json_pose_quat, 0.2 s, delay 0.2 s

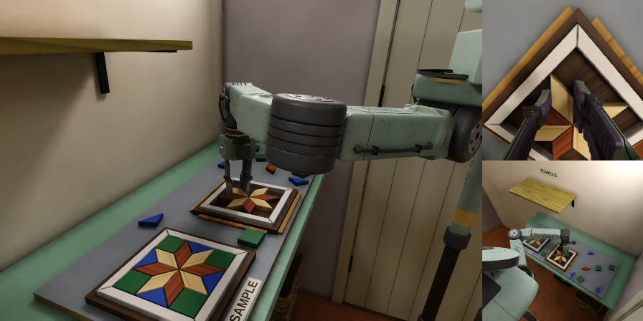R 659 0 796, 0 0 -100, -70 -71 0, 30. Base. Camera 371 670 1164, 36 -86 -37, -92 -39 2
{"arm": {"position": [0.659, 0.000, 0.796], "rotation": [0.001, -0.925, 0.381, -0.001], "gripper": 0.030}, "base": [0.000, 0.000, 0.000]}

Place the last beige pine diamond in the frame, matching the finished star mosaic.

{"arm": {"position": [0.659, 0.000, 0.794], "rotation": [0.000, -0.926, 0.377, -0.001], "gripper": 0.040}}
